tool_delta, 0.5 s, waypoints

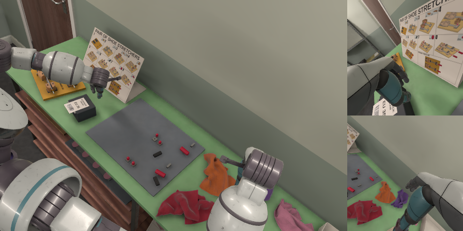R 345 844 516, 0 100 0, 46 0 89, 119, tips 21 -14 152, 30 130 154, 6 130 155. L -281 1183 1194, -2 100 3, 52 4 -85, 28, tips 21 -34 153, 33 -82 154, 9 -82 155. Base. Camera 1303, 9 74 67, 99 -13 0

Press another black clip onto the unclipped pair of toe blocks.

R500500500500500500500 L564697505498499497500t500500500i500500500m500500500 B500500500
